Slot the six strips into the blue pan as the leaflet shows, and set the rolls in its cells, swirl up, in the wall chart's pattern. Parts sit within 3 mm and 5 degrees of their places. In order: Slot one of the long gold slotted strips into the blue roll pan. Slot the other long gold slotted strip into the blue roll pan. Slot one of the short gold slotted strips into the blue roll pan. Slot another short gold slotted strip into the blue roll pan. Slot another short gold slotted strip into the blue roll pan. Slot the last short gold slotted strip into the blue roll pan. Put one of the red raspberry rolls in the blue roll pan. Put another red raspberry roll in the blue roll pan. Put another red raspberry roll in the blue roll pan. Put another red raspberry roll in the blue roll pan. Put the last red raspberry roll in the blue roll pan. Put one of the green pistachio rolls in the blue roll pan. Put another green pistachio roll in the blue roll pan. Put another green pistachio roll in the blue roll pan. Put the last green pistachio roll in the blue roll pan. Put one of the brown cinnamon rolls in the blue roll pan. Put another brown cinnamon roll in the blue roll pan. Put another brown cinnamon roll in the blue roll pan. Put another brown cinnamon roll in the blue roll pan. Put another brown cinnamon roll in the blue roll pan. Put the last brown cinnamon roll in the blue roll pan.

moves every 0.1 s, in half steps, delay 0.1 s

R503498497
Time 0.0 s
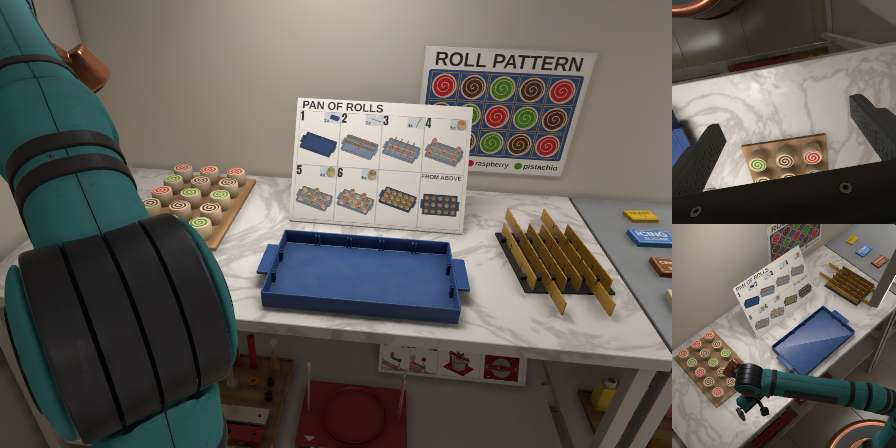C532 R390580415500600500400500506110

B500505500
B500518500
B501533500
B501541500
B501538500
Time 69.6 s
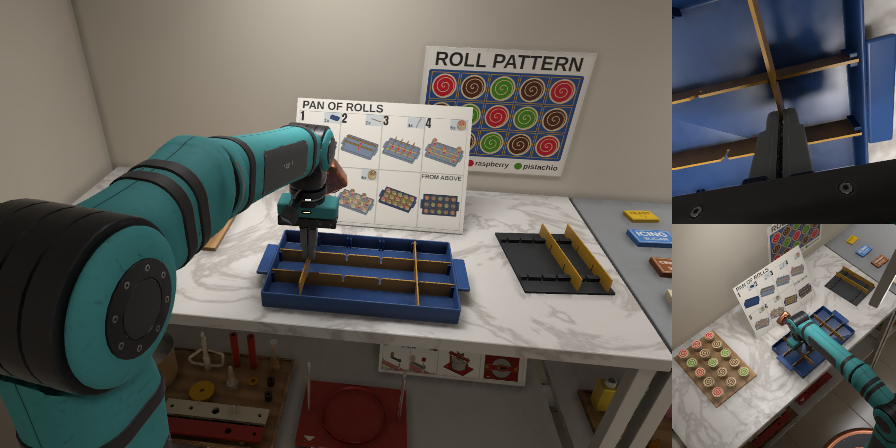C532 R489639444500600499401500511002

R504502498500500500506
R504502498
R501504498503500500500
R498506499504500498500
R497508497506500499500
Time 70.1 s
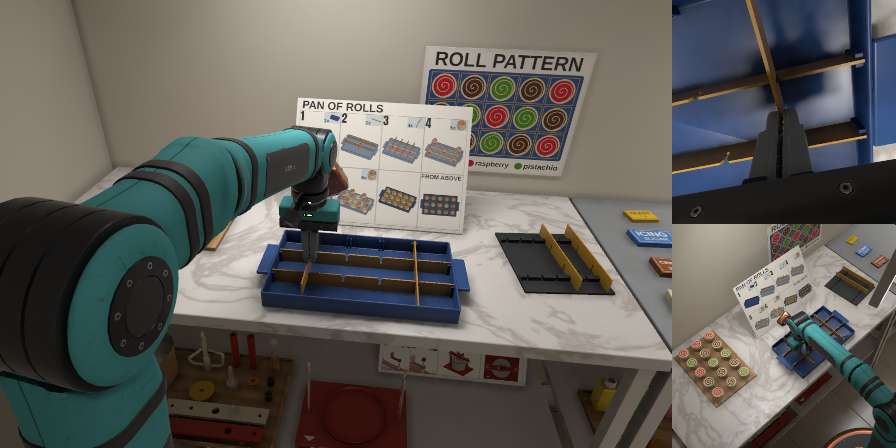C532 R490641444500600499401500511002

R497510497506500499500
R498510496506500499500
R500510497504500498500
R500510497504500498500
R498510499
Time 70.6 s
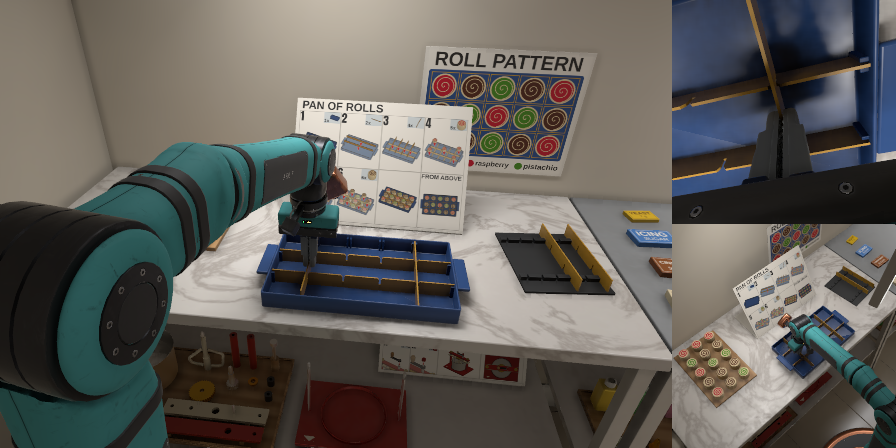C532 R490644444500600503401500511002

R498508499
R498504499
hold
hold
R500500497500500500514
hold
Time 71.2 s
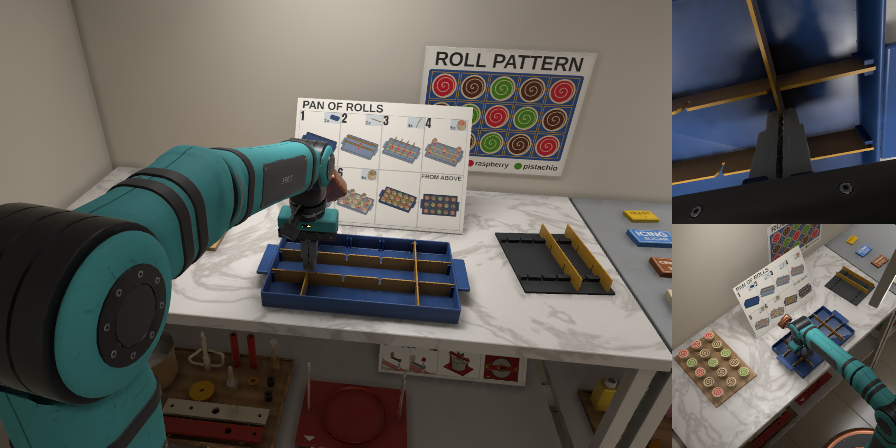C532 R490645444501600505401500511002

hold
R498492499
R498466499
R503438500
R526418500
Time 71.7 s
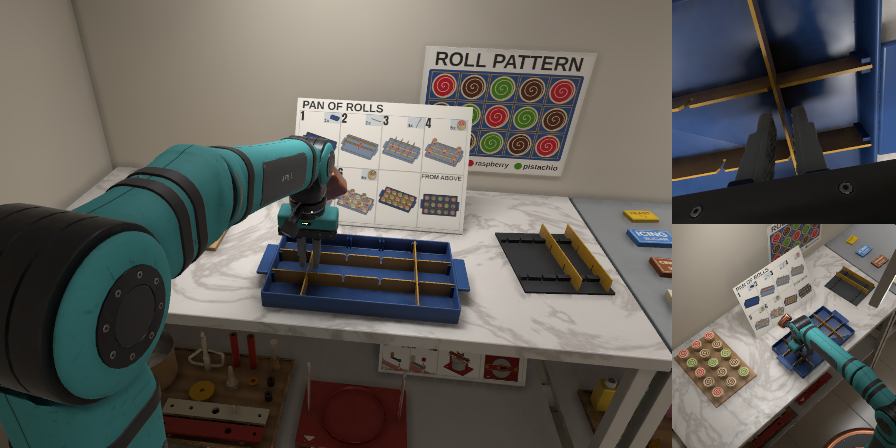C532 R489642444501600505401500511016

R554420503
R587446507499498502500
R609474509
R623494511497496500500
R628498512
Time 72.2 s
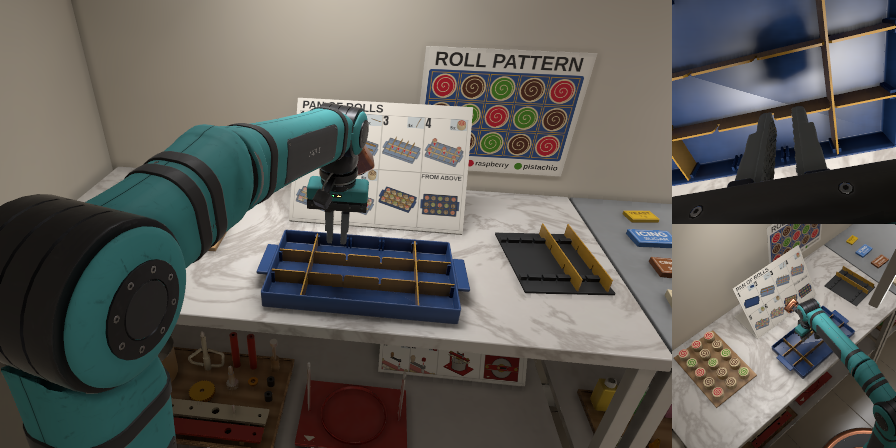C532 R506630446500600504400499510016

R626498511
R626498511498498499500
R627498509
R626500511498496499500
R626500511
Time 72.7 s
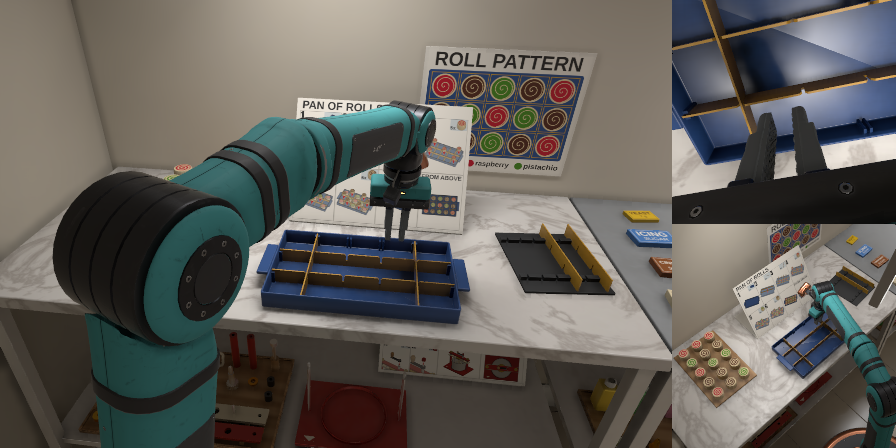C532 R535630449499600503400499508016

R626498511500496497500
R626498511
R624498509498498499500
R623498511498498499500
R623498511498496499500
